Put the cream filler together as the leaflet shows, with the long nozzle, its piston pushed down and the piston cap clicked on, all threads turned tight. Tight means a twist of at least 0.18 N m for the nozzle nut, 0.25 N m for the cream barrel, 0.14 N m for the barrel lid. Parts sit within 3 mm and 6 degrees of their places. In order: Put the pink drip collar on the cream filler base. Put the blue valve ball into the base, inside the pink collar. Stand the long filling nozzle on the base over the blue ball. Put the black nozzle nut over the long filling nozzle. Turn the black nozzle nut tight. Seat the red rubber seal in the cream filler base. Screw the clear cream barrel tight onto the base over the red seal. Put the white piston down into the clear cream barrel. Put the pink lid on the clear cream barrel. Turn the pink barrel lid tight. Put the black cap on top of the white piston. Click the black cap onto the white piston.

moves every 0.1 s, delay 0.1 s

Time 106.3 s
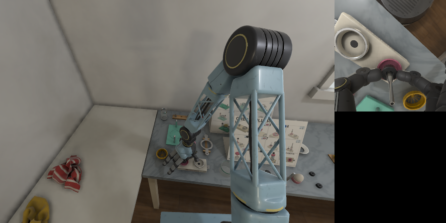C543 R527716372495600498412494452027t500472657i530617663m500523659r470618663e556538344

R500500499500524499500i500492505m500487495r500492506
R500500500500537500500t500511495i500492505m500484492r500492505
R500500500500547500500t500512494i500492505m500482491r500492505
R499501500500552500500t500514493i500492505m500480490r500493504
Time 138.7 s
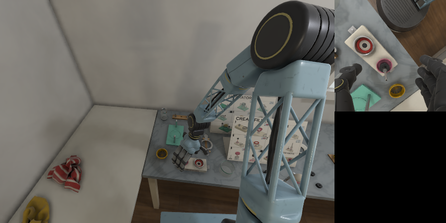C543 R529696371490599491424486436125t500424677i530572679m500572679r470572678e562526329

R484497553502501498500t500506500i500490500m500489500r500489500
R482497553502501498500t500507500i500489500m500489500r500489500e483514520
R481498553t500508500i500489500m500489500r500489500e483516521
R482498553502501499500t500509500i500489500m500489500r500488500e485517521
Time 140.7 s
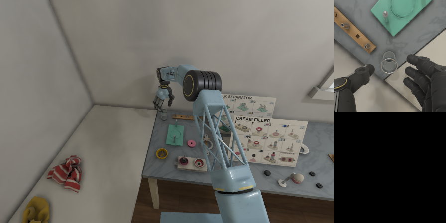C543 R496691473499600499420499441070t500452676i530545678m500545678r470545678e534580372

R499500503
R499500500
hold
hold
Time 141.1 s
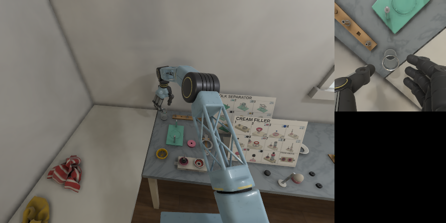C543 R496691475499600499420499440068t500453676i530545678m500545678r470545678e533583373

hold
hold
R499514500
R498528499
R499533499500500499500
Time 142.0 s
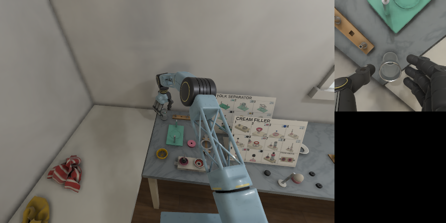C543 R495704475500600500420500440068t500453676i530545678m500545678r470545678e531590375

R499503499
hold
R500500500
hold
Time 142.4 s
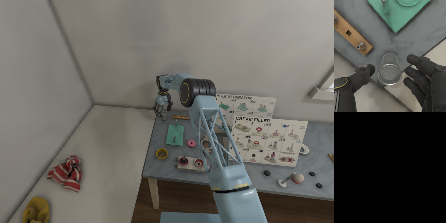C543 R495706474500600500420500440068t500453676i530545678m500545678r470545678e531590375

hold
Rt500502500i500498500m500498500r500498500
Rt500506500i500495500m500495500r500495500
Rt500509500i500491500m500491500r500491500
Rt500511500i500489500m500489500r500489500
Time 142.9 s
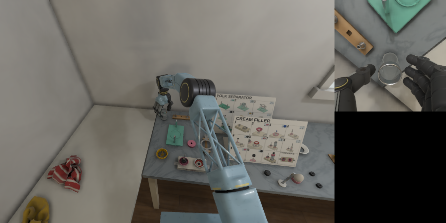C543 R495706475500600500420500440063t500456676i530542678m500542678r470542678e531590375

Rt500512500i500488500m500488500r500488500
Rt500512500i500488500m500488500r500488500
Rt500502500i500497500m500499500r500498500
Rt500506498i500500499m500496498r500500499
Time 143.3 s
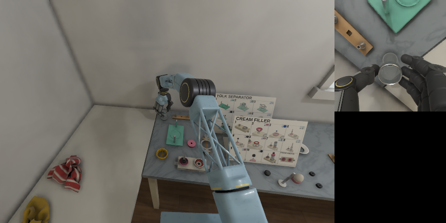C543 R495706475500600500420500440045t500465677i530529678m500534679r470528678e531590375

Rt500511496i500499498m500492497r500499499
Rt500516495i500496498m500490497r500496498
Rt500514496m500489498
R500497500t500514496i500495499m500485497r500495499
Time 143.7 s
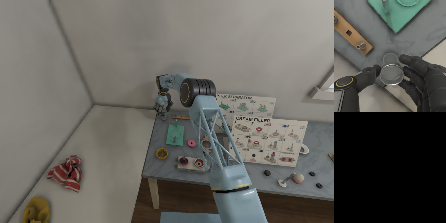C543 R495706475500600500420500440044t500469675i530526677m500537679r470526676e531590375

R500495500t500512497m500483497
R500490500i500497500m500481496r500497500
R500486500i500498500r500498500
R500482500
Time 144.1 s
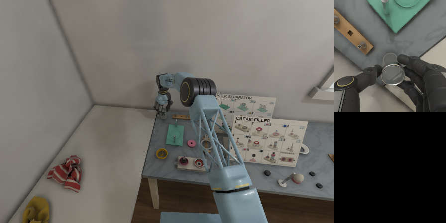C543 R495703475500600500420500440044t500470675i530523676m500537679r470523676e531588375

R501481499
R501487499t500513497i500497500m500479496r500499500
R501495500
hold
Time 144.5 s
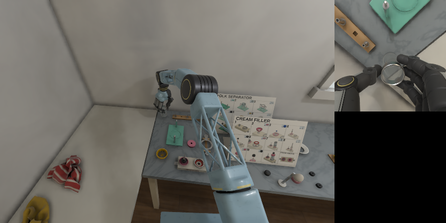C543 R495698474500600500420500440043t500470676i530522677m500537679r470522676e532585374

hold
R499497500
R499494500
R500487500
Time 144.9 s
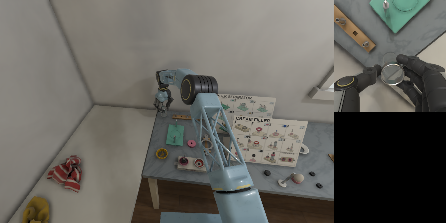C543 R495697475500600500420500440043t500470676i530522677m500537680r470521676e532585373

R501478499
R501468499
R502463497500499500500e500479491
R505464491500497500500
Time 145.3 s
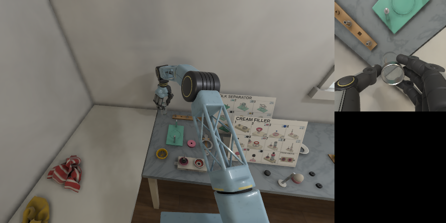C543 R496685474500600500420500440043t500470676i530522677m500537680r470521676e532578371

R509470482499494500500
R516480471499491501500
R521490463499488501500
R525497456499486500500
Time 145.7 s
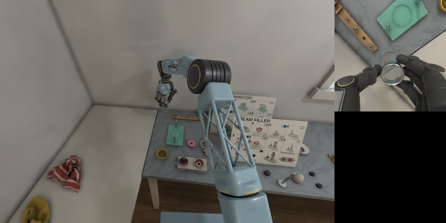C543 R502676463499600500428500431043t500470676i530522677m500537680r470521676e539562363

R525500452499484500500
R526502451498484500500
R527501451498484501500
R527501452498484501500
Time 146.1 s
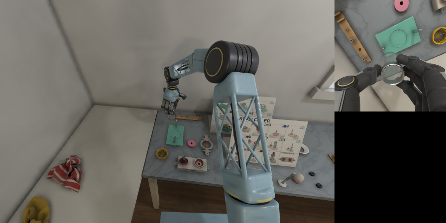C543 R511677445500600499444499417043t500470676i530522677m500537680r470521676e546550355

R526501451498484500500
R526502451498484500500
R525502452498484500500
R527502452498485500500
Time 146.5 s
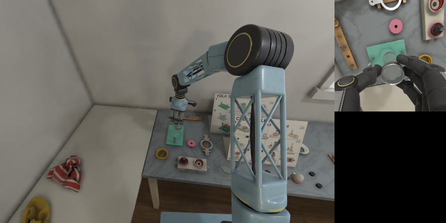C543 R523678422500600498468498405043t500470676i530522677m500537680r470521676e558536341

R527501452498485500500e515479473
R527501452498484500500
R526502452498484500500t500513496i500499499m500479494
R526502452498484500500
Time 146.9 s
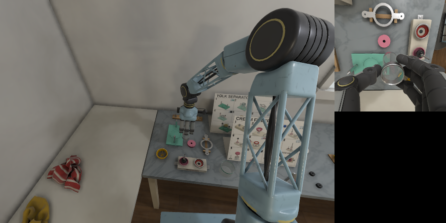C543 R535679401501600496490496401043t500470676i530522677m500536680r470521676e565527329

R526502452498484500500
R526502452499484499500
R524504454499485499500
R520508460498487500500e514493483
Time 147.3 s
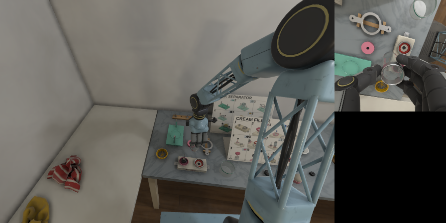C543 R545680381503600496514496401043t500470676i530522676m500536679r470521676e570520318

R517513468498490500500e521499492
R513515479499493500500e522505501
R507515488499496500500e519507507
R503511494e513507508
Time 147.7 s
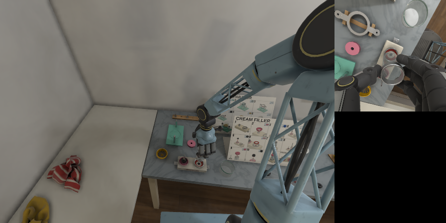C543 R550685371503600495525495403043t500470676i530522676m500536679r470521676e576520316

R500507499e509505506
R500502500e505502503
Re502500501
hold
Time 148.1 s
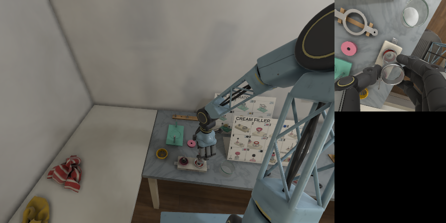C543 R551688370503600495525494403043t500470676i530522676m500536679r470521676e580523318

hold
R499511500501500501500
R498522500
R499522500500500501500
R500513500
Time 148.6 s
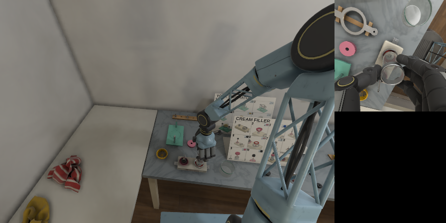C543 R550694370502600495525495403043t500470676i530522676m500536679r470521676e581526324

R500506499
R500503500
hold
hold
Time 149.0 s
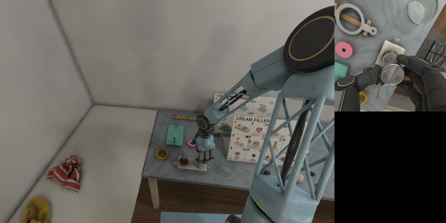C543 R550697370502600495525495403043t500470676i530522676m500537679r470521676e581527325

R501500501500512500500
R501500501500527500500t500512497m500478494
R502500501500542500500
R502500501500552499500
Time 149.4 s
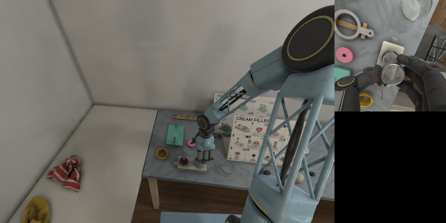C543 R551697370501600495507495400043t500470676i530522676m500537679r470521676e579527326

R502500500500556499500
R502500500500556499500
R502500500501557500500
R501500499501557500500
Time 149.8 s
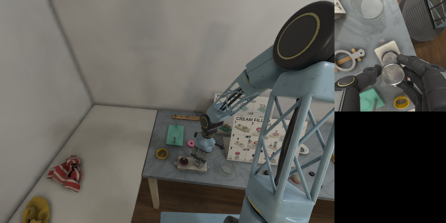C543 R552697370497600496435495424043t500470676i530522676m500537679r470521676e573525325

R501499499500557499500t500511497i500499500m500479494
R501500499500557499500
R500500499500557500500e474496497
R500499499500557500500
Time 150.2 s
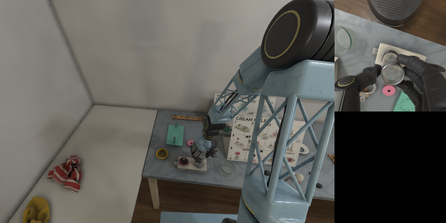C543 R552697369495600500400495508043t500470676i530522676m500536679r470521676e561522323

R500499499500557499500
R500499499500557499500
R499499499500557499500
R499499500500557499500
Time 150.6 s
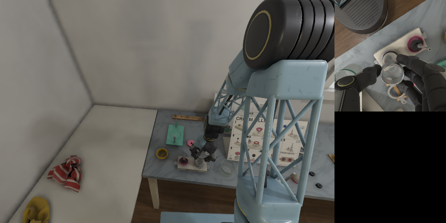C543 R552697369497600503439495579043t500469676i530522676m500536679r470521676e550521322

R499499500500556499500
R499499500501555499500
R498499500501554499500
R498499500500554499500
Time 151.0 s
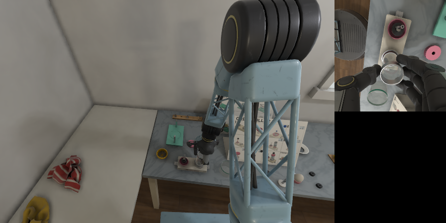C543 R552697368500600505516495599044t500469676i530521676m500536679r470521676e537522321

R498499501500553500500e462507499
R498499501500552499500
R498499501500551499500
R498499502500551499500
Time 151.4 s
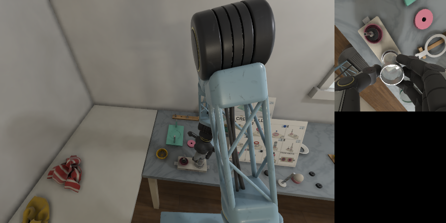C543 R551697369503600503575496567044t500469676i530521676m500536679r470521676e525524321

R498499502500551499500
R498499502500551499500
R499499502500551499500
R499499502500552499500e463519501
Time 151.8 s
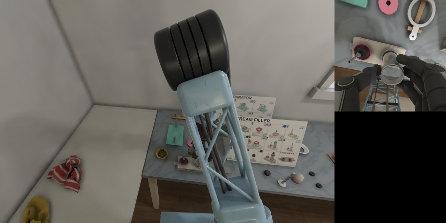C543 R550697369504600500599496488044t500469676i530522676m500536679r470521676e507531321

R499499502500551499500
R499499502500550499500
R500499502499550499500
R500499502499549500500e473521503
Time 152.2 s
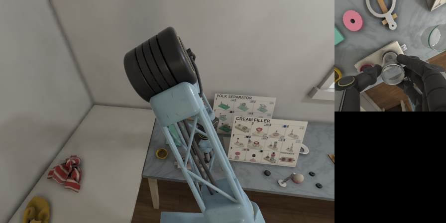C543 R550697370504600497571496430044t500470676i530522676m500537679r470521676e497537322

R500499502500549500500
R501499501500549500500i500497499m500478494
R501499501499549500500
R500499501499547500500e481519504
